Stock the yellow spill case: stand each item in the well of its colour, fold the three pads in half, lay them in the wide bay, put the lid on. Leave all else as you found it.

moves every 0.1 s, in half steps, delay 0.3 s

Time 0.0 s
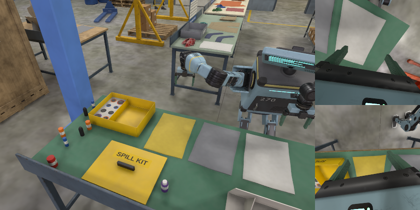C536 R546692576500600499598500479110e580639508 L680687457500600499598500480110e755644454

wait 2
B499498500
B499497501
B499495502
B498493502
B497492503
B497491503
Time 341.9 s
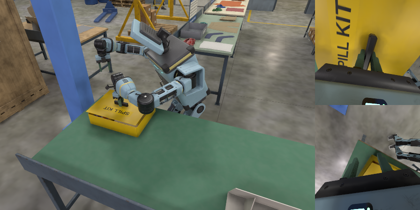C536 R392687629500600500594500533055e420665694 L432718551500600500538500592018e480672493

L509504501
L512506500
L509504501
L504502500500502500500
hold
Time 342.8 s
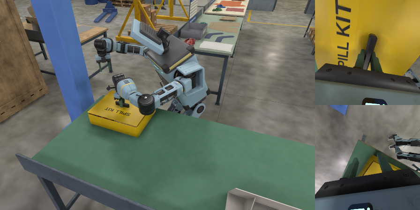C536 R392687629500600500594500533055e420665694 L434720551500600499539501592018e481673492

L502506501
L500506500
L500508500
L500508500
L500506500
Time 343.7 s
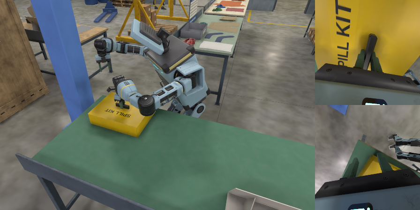C536 R392687629500600500594500533055e420665694 L433723551500600499538501592018e481675492

L502506501
L502510501
L502512501
L500516500
L500518500
L500522500
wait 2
L502516501
L502512501
L502508501
L500502500
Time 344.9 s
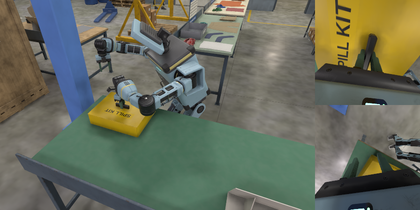C536 R393686630500600500594500533055e420665694 L433723551500600499538501592018e481675493

L500498500
L500494500
L502492501
L500492500
L500494500
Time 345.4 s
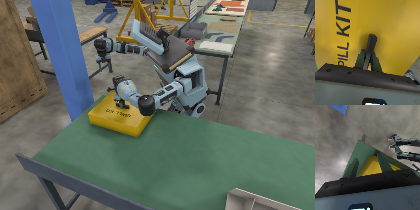C536 R392687629500600500595500533055e420665694 L433723551500600499538501592018e481675492

hold
hold
L500500500
L500506500
L500510500
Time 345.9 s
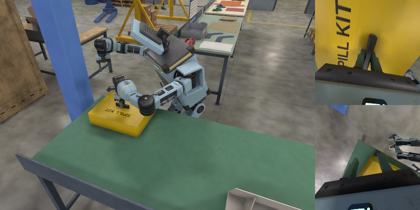C536 R392686629500600500595500533055e420665694 L434722551500600500538500592018e481675492

L500510500
L502514501
L502520501
L502524501
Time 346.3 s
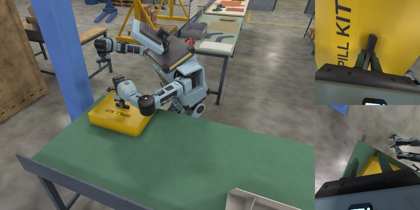C536 R392686629500600500594500533055e420665694 L433723551500600499538501592018e481675492

L500526500
L500528500
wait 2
L502520501
L502512501
L502508501
L502508501501500498538
hold
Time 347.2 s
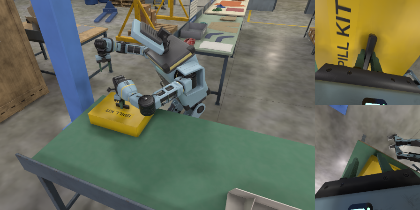C536 R393687630500600500594500533055e420665694 L433723551500600499538501592018e481675492

L500506500
L498506496500500500500
hold
hold
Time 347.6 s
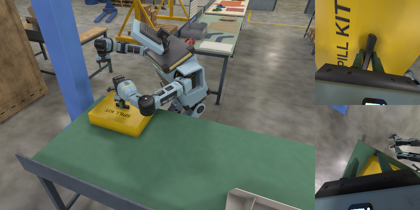C536 R392686630500600500595500533055e420665694 L434723552500600500538500592032e481675493

hold
L499496497
L499486497
L501468498
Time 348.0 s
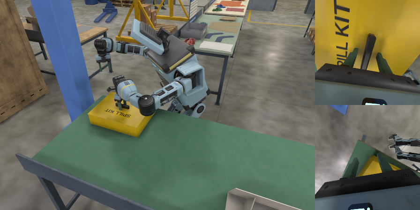C536 R392686630500600500594500533055e420665694 L434723552500600500538500592055e481675493

L502454501
L500440500e495460501
L500432500e495452501
L500424500e493436503
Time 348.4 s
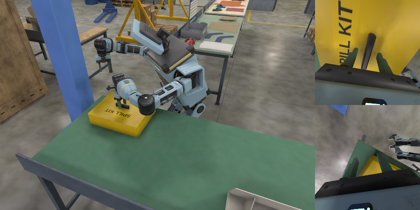C536 R392687629500600500594500533055e420665694 L434718551500600500538500592056e481674492

L500426500e495436504
L500430500e501438503
L500438500e501442505
L500454500e501456505
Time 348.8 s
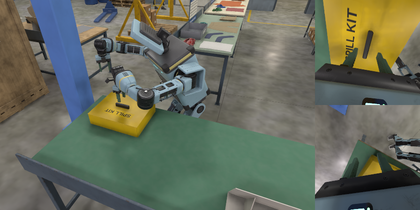C536 R392687629500600500594500533055e420665694 L434703551500600500538500592056e480663492

L500468500e502470504
L500480500e500484504
L500490500
L500500500
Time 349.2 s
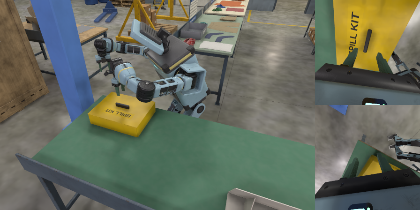C536 R392687629500600500594500533055e420665694 L434691551500600500538500592056e481651493

hold
hold
hold
hold
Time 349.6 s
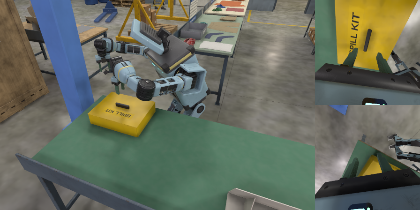C536 R392687629500600500594500533055e420665694 L434689551500600500538500592056e481649493

hold
hold
hold
hold
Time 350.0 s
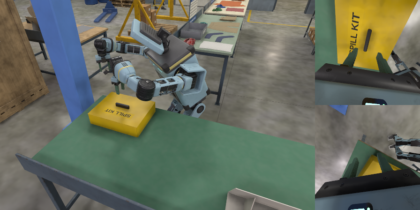C536 R392686629500600500594500533055e420665694 L434689551500600500538500592056e481649493

hold
hold
hold
hold
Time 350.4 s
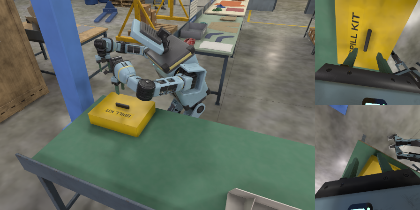C536 R392686629500600500594500533055e420665694 L434689551500600500538500592056e481649493

done
